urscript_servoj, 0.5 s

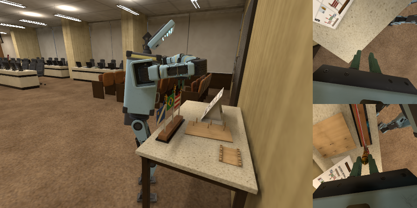R joints 104 15 -85 117 -80 93 -139, 293 -3 323, 1 1 -100, -88 48 -1, 20. L joints 114 59 -97 97 -80 97 -50, 450 356 352, 0 0 -100, -100 -3 0, 24. Torso joints 521. Base. Camera 5 -1234 568, 6 95 -31, 100 -6 2
servoj([1.8219, 0.2664, -1.4822, 2.0355, -1.4045, 1.6154, -2.4295]) # right
rq_move(209) # right
servoj([1.9820, 1.0217, -1.6888, 1.6850, -1.4032, 1.6905, -0.8797]) # left
rq_move(200) # left
set_torso([0.521])
set_base([0.000, 0.000, 0.0000])

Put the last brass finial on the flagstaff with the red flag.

servoj([1.8162, 0.2647, -1.4876, 2.0323, -1.4130, 1.6118, -2.4320]) # right
rq_move(216) # right
servoj([1.9818, 1.0210, -1.6888, 1.6838, -1.4032, 1.6905, -0.8802]) # left
set_base([0.000, 0.000, -0.0001])
